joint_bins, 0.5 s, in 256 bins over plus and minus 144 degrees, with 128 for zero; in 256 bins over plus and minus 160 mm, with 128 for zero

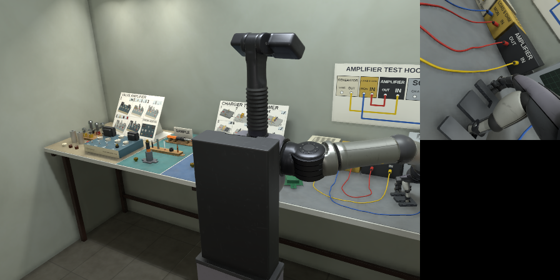R joints 103 58 34 59 -14 -35 -70, 555 -413 12, -1 0 -100, 89 45 -1, 67, tips 12 -1 105, 20 79 105, 5 79 105, -8 34 56. Torso joints 751. Base. Camera -893 -421 766, 79 50 -35, 51 -86 -6

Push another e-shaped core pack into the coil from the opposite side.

128 128 128 128 128 128 128 189 128 131 128 128 127 128 128 122 127 128 128 128 128 128 128 128
